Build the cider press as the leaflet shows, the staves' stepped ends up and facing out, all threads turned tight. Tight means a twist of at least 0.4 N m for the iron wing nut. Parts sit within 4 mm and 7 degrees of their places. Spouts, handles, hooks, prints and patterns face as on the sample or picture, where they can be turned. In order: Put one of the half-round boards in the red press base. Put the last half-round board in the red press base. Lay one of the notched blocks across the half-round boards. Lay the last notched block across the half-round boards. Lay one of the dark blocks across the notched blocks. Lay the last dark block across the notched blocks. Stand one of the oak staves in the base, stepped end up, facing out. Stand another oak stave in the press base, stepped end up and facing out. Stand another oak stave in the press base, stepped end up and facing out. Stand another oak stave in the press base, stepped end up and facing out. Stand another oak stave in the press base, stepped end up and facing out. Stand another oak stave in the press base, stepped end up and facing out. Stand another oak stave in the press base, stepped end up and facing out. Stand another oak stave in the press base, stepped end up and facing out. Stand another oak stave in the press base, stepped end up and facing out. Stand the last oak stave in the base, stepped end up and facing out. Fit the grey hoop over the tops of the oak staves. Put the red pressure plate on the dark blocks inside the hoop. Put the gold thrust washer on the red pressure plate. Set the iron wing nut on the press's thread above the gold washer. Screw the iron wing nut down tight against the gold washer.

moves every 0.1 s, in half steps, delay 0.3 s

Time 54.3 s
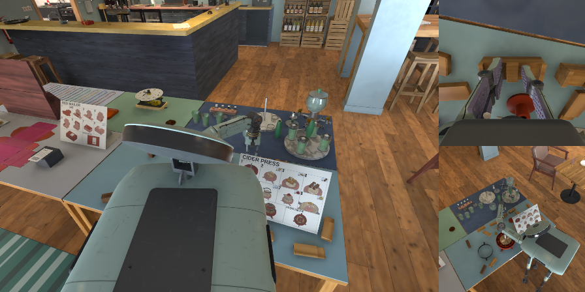C538 R541729516499600495599500487026e470670465

hold
hold
hold
hold
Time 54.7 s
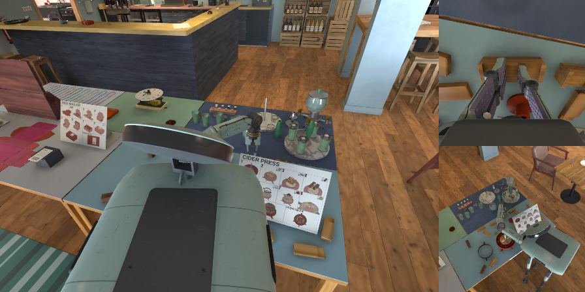C538 R541729516499600495599500487020e470670465

hold
R495478497500502500500e495484497
R486456489e484468492
R465444472500502500500
R444446457500504500500
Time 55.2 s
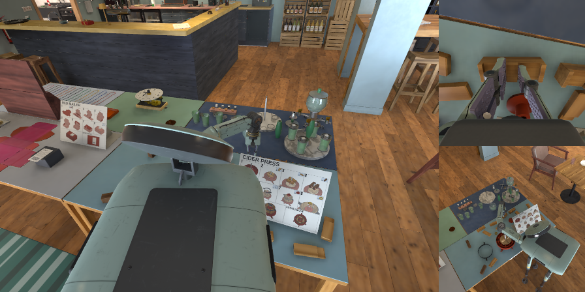C538 R541728516499600495599500486019e469668465

R430450449501506503500
R426454444e417464467
R426458441499504502500e419464461
R420462438499504502500e416472457
